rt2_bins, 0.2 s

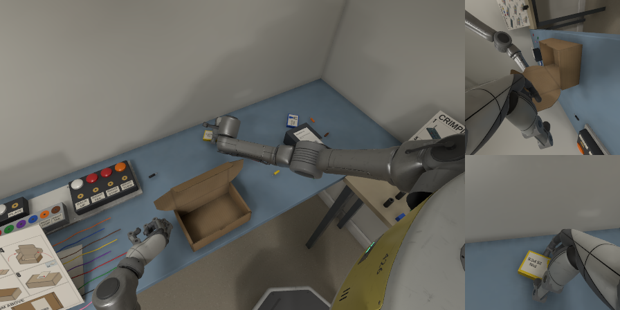R 834 -298 13, 30 22 -93, 57 -82 0, 32, tips 14 17 127, 16 83 126, 7 47 76, -11 44 68. L 619 185 161, 86 -32 -39, 35 94 0, 30, tips 14 -19 122, 17 -82 124, 6 -47 81, -11 -43 71. Base. Camera 224 261 927, 40 -46 -79, -74 -67 2

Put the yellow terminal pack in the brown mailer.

0 128 128 134 128 128 128 213 128 128 128 128 128 128 128 128 127 128 128 127 128 128 128 128 128 128 181 128 128 128 128 128 128 128 128 128 128 128 128 128 128 128
